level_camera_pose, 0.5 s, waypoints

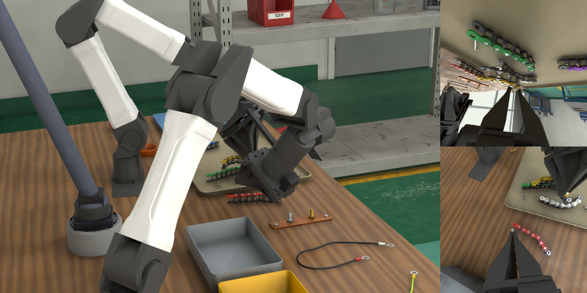R 19 558 1331, -44 79 44, 70 0 71, 3. L 45 571 1467, 57 76 -32, 50 -2 86, 11. Camera 1422, -1 35 94, 100 3 0
R505639583456579544570500571003 L511643617557576468550498586011

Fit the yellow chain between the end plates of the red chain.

R505640583456579543570500572000 L509643613565575491516497599006
